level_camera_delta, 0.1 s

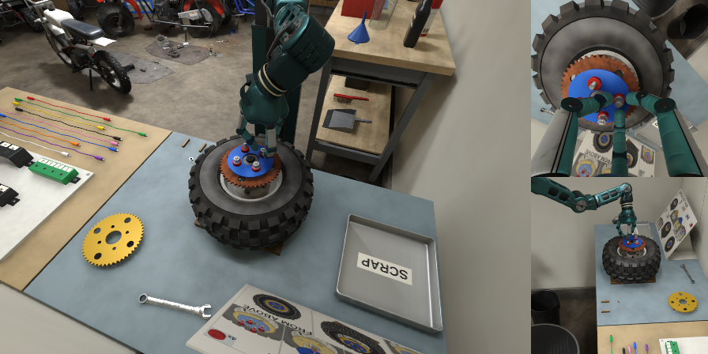R 0 393 419, 0 100 0, 98 0 -20, 23, tips 0 -20 152, 17 10 152, -17 10 152. Base. Camera 615, 1 77 64, 100 -1 0

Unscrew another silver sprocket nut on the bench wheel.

R500503500500500500501t500500500i500500500m500500500 B500500500
